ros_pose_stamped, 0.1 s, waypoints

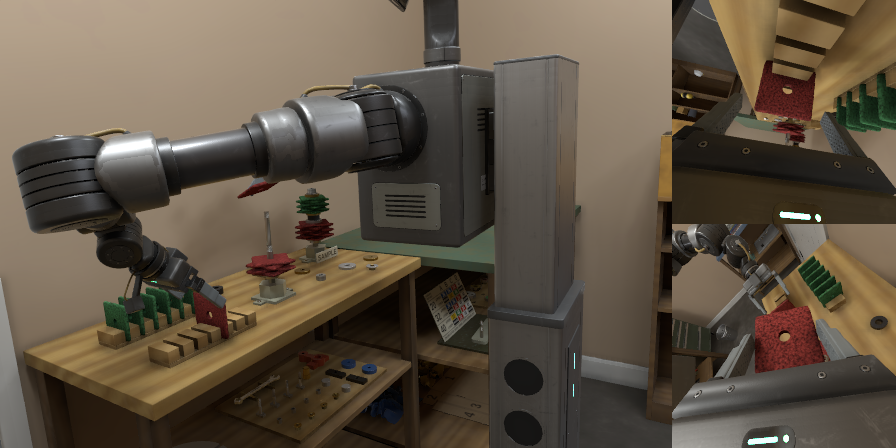R 515 -19 288, 0 83 -56, 89 -26 -38, 85. L 466 249 100, -2 -71 -71, 100 -3 0, 110. Base. Camera -313 910 418, 55 -82 -19, -84 -55 -6
right_pose: {position: {x: 0.5155, y: -0.0192, z: 0.2884}, orientation: {x: -0.755, y: -0.461, z: -0.242, w: 0.398}}
right_gripper: {position: 0.0854}
left_pose: {position: {x: 0.4662, y: 0.2488, z: 0.1005}, orientation: {x: 0.664, y: 0.642, z: -0.275, w: 0.268}}
left_gripper: {position: 0.1096}
base: {forward: 0.0000, left: 0.0000, turn_left: 0.000}

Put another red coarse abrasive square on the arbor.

right_pose: {position: {x: 0.5263, y: -0.0540, z: 0.2634}, orientation: {x: -0.647, y: -0.583, z: -0.327, w: 0.366}}
right_gripper: {position: 0.0850}
left_pose: {position: {x: 0.4668, y: 0.2484, z: 0.0995}, orientation: {x: 0.664, y: 0.642, z: -0.275, w: 0.268}}
